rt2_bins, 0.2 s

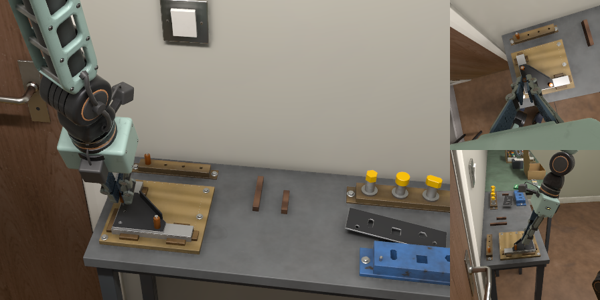R 434 191 73, 27 23 -93, 65 -76 0, 9. Camera 38 -542 829, 49 59 -64, 76 -65 -2

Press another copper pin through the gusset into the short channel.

0 128 128 122 127 129 127 255
